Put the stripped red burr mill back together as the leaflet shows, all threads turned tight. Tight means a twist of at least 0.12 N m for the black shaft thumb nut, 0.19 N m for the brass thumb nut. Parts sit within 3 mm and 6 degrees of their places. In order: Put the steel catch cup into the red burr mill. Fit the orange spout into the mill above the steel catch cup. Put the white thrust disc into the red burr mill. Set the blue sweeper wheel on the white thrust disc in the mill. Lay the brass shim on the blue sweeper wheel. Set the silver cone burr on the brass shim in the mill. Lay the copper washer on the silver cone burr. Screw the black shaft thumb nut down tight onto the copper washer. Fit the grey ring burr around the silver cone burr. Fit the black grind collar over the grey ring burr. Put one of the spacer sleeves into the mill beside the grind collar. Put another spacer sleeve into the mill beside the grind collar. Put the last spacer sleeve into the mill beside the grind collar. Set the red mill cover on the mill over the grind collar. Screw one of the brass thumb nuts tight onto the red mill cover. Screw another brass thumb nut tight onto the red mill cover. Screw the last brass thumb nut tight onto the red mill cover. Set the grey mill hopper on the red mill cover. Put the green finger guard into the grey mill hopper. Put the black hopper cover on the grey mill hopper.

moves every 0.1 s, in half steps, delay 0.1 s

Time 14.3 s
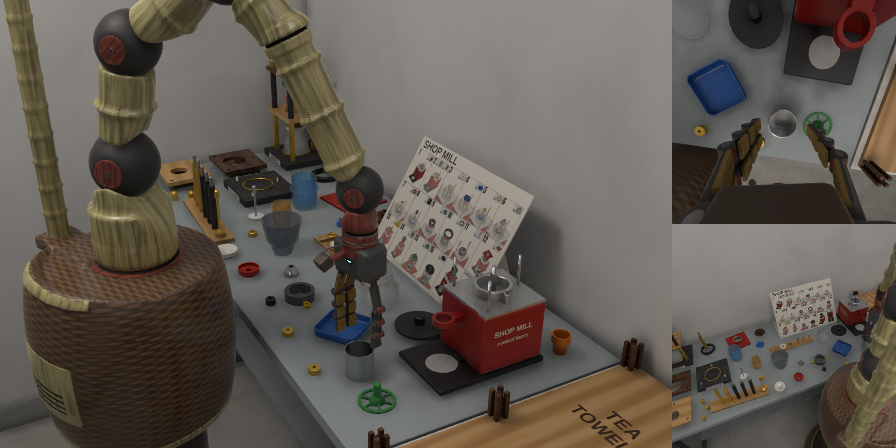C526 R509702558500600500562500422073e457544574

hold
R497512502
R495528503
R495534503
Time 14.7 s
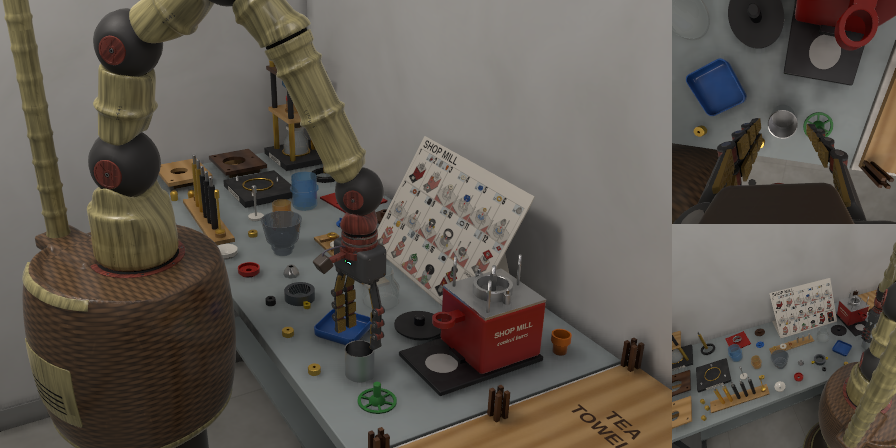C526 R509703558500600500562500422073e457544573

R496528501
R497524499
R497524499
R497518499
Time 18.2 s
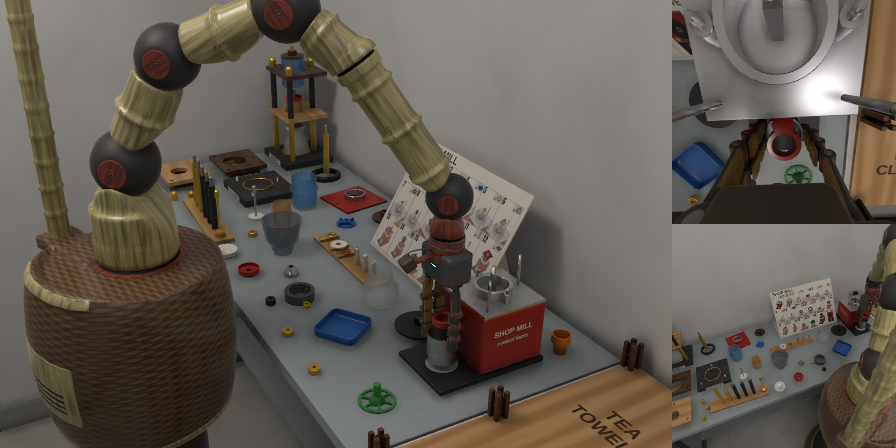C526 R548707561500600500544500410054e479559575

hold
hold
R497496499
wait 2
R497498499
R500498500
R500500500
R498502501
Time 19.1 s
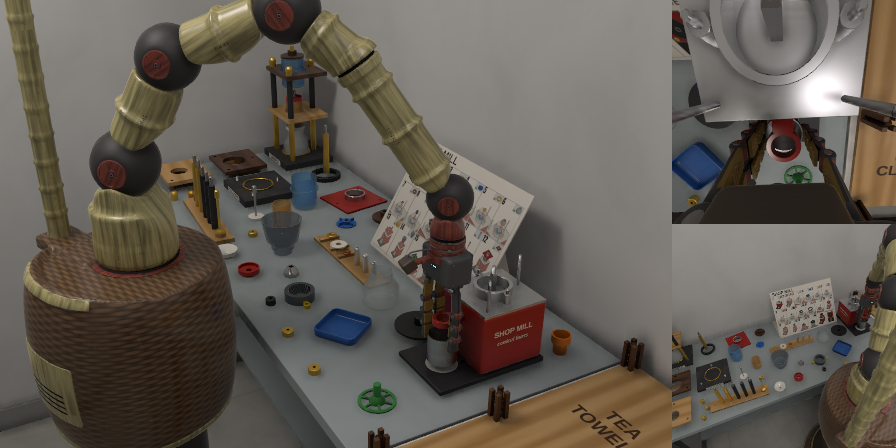C526 R548707561500600500545500410054e479560575

R497504499
R497504499
R497502499
R497502499
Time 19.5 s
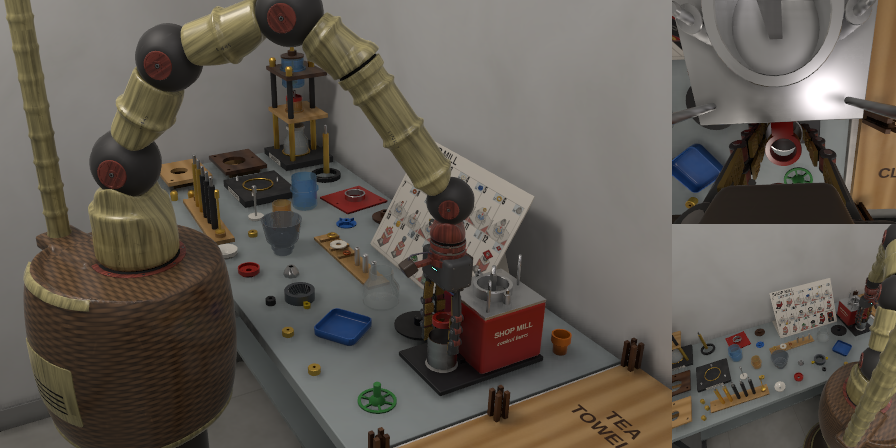C526 R548709561500600500545500410054e480561575

R497502499
hold
R497496499
hold
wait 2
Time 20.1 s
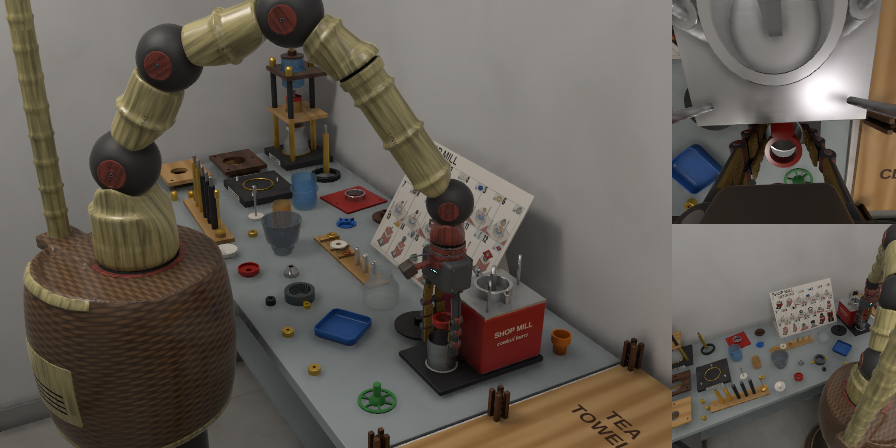C526 R548710561500600500545500410054e481561574

hold
hold
R498496501500500500510
hold
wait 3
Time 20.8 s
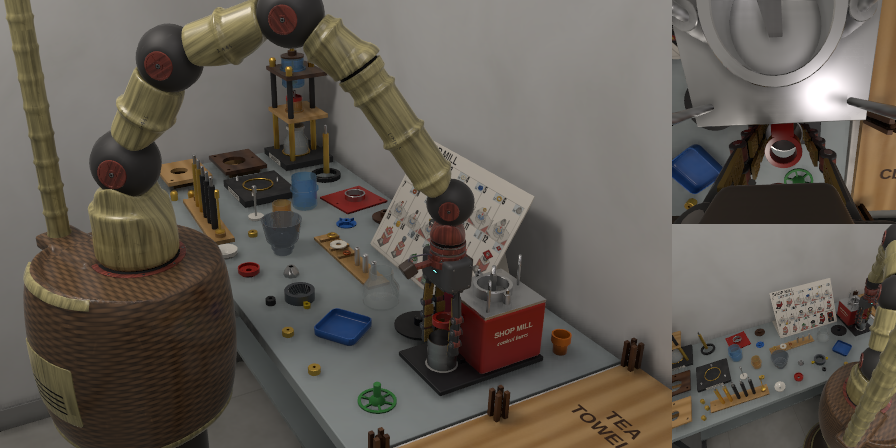C526 R548710561500600500544500410054e481561574

hold
hold
hold
R497482499
R497466499
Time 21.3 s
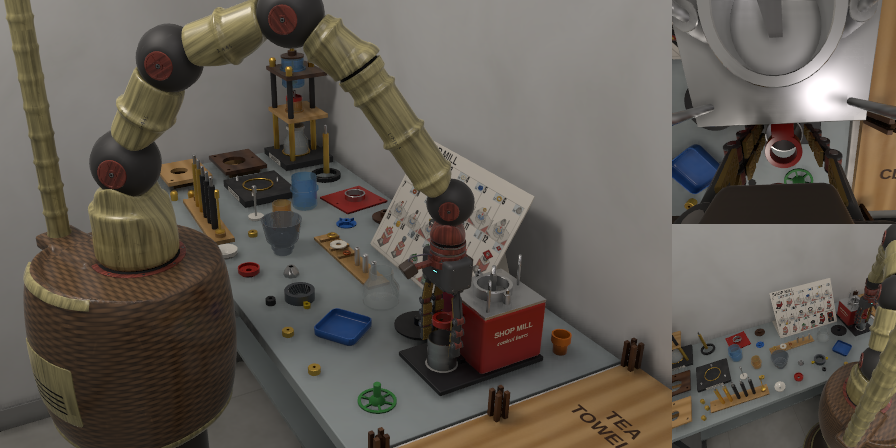C526 R548710561500600500545500410064e481561574

R497446499
R496434501
R497420499
R497414499500500500487
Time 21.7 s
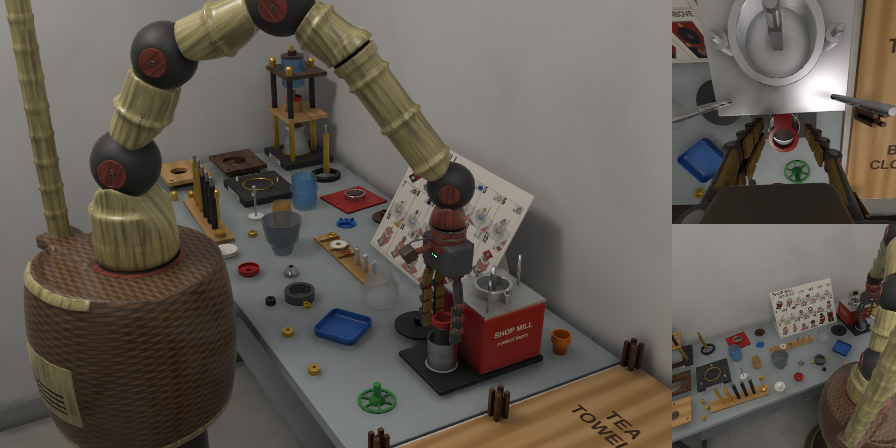C526 R548700561500600500545500410064e476556575

R503406498
R511400495
R527402490
R543406486
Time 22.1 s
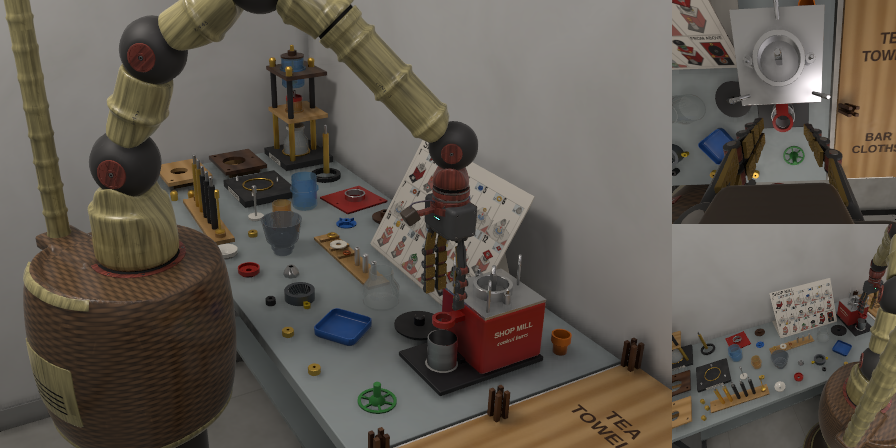C526 R548684561500600500545500410064e468547577

R564420485
R578434485
R591452489
R599466498
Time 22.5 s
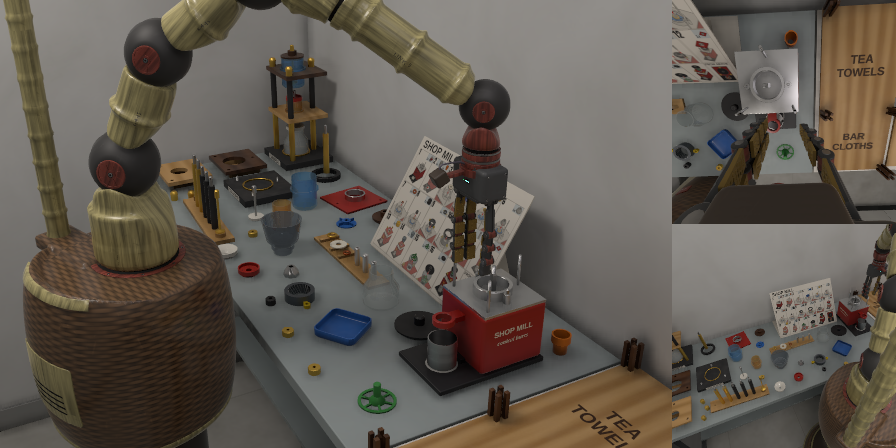C526 R562664557500600500544500410051e471547576

R602484510
R601500520
R595518531
R589532542
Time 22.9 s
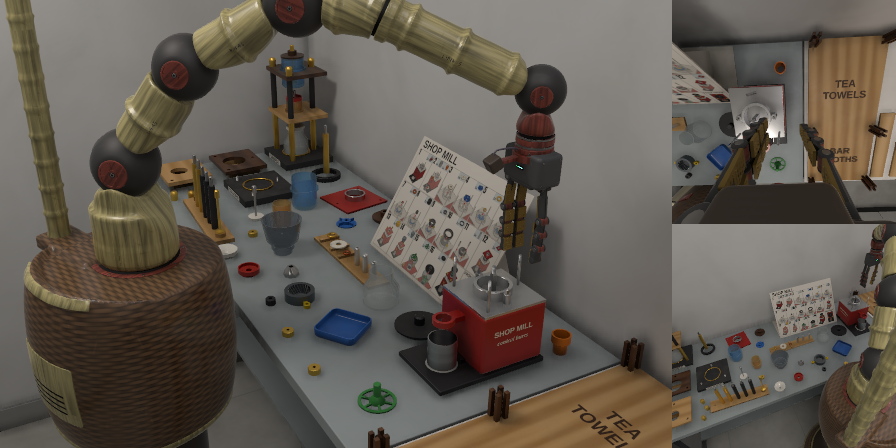C526 R584660559499600500544501410051e485559576

R578550547
R565566548
R548580540
R535590532
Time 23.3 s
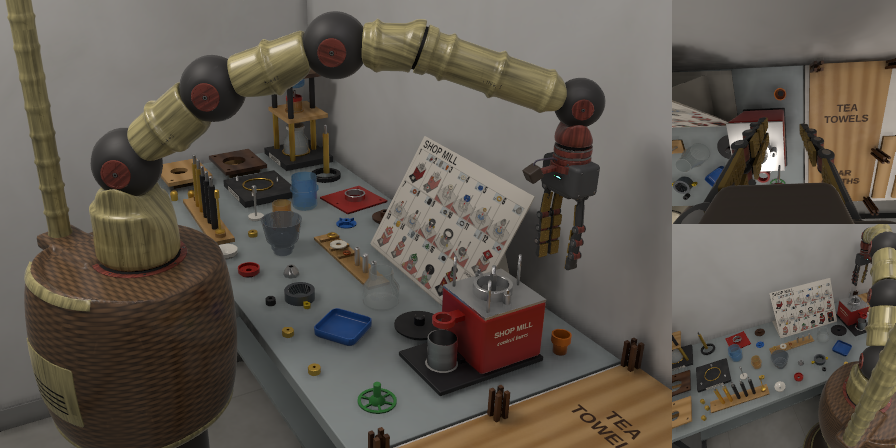C526 R600668566499600500544500410051e499578579

R520598520
R508602512
R501594504
R497578502
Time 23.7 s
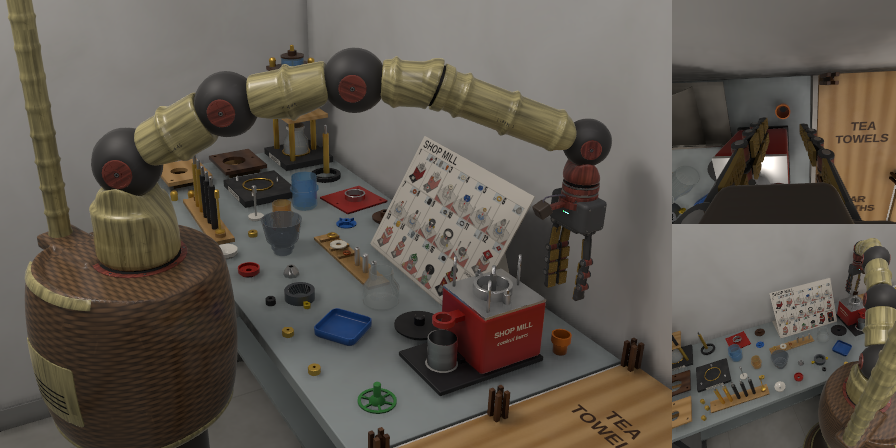C526 R607690572499600500544500410051e506592581

R496552501
R494532499
R496510501
R496500501
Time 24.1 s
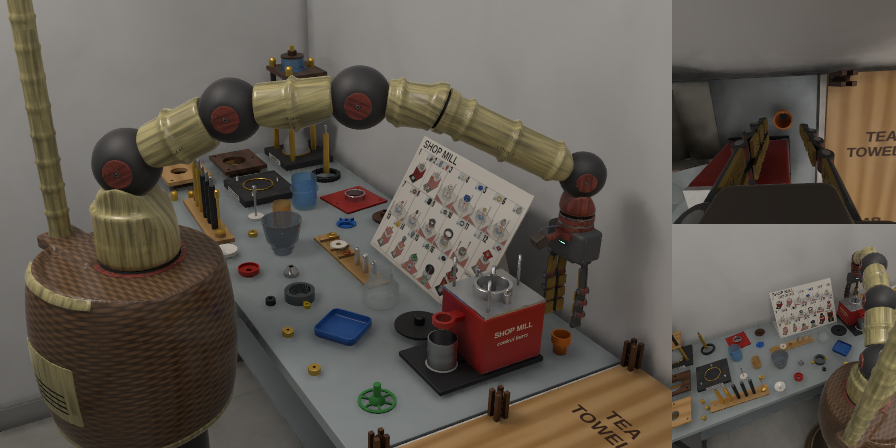C526 R607703573500600500544500410051e508599581

hold
hold
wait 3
R494494499
hold
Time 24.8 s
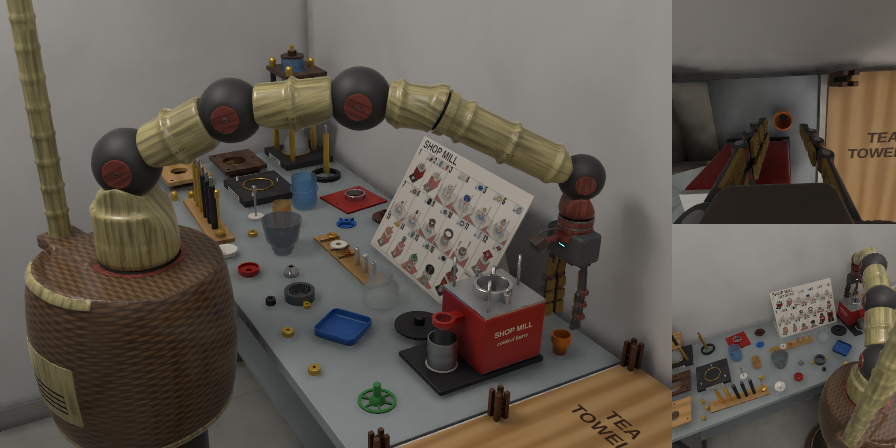C526 R607704573500600500544500410051e508599581

hold
R496496501
hold
R497508502
R501532504
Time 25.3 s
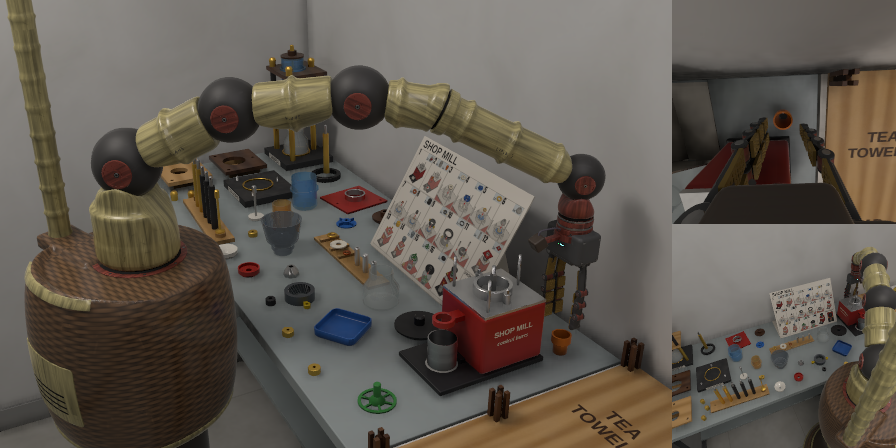C526 R607704573500600500544500410051e508598581

R502548506
R501544504
R498526501
R494512499
